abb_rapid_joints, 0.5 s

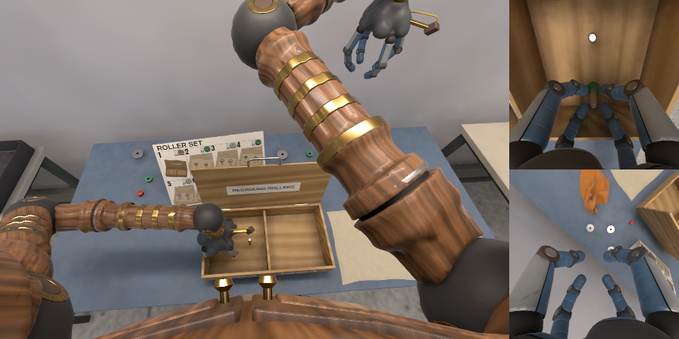R joints -31 96 82 93 84 98 28, 713 -388 503, 0 0 -100, 0 100 0, 54, tips 0 -37 179, 37 0 179, 0 37 179, -37 0 179. L joints 55 57 -135 134 -144 87 -41, 306 105 68, 0 0 -100, -71 -70 0, 38, tips 0 29 179, 29 0 178, 0 -29 179, -28 0 178. Torso joints 496. Base. Camera 105 -3 925, 51 -4 -86, -7 -100 0
T_ROB_R: MoveAbsJ [-31.2,96.1,81.7,92.7,83.6,97.8,27.6], vmax, fine, tool0;
T_ROB_R: g_MoveTo 54.2;
T_ROB_R: Set_thumb [0.0,-36.8,178.6];
T_ROB_R: Set_index [37.0,0.0,178.8];
T_ROB_R: Set_middle [0.0,37.0,178.8];
T_ROB_R: Set_ring [-37.0,0.0,178.8];
T_ROB_L: MoveAbsJ [54.8,56.7,-135.0,134.0,-143.9,87.4,-40.6], vmax, fine, tool0;
T_ROB_L: g_MoveTo 38.1;
T_ROB_L: Set_thumb [0.0,28.7,178.8];
T_ROB_L: Set_index [28.9,-0.2,178.4];
T_ROB_L: Set_middle [-0.4,-29.0,178.6];
T_ROB_L: Set_ring [-28.2,0.3,178.2];
Set_torso [495.6];
Set_base [0.0,0.0,0.0];

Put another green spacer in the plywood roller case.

T_ROB_R: g_MoveTo 54.3;
T_ROB_R: Set_thumb [0.0,-37.1,178.7];
T_ROB_R: Set_index [36.9,0.0,179.0];
T_ROB_R: Set_middle [0.0,36.9,179.0];
T_ROB_R: Set_ring [-36.9,0.0,179.0];
T_ROB_L: MoveAbsJ [54.8,58.2,-131.0,139.5,-140.2,92.2,-39.4], vmax, fine, tool0;
T_ROB_L: g_MoveTo 38.0;
T_ROB_L: Set_thumb [0.0,28.7,178.9];
T_ROB_L: Set_index [29.6,-0.2,179.0];
T_ROB_L: Set_middle [-0.4,-28.7,178.6];
T_ROB_L: Set_ring [-28.6,0.3,178.7];
